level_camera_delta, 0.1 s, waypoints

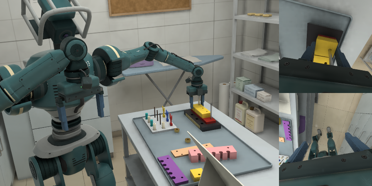R -186 344 776, 0 100 0, -75 0 -66, 110. L 296 652 1574, 1 100 0, 97 0 24, 54. Base. Camera 1573, -2 33 94, 100 6 0

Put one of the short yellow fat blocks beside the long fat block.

R500501500 L500502500501500501515 B500500500
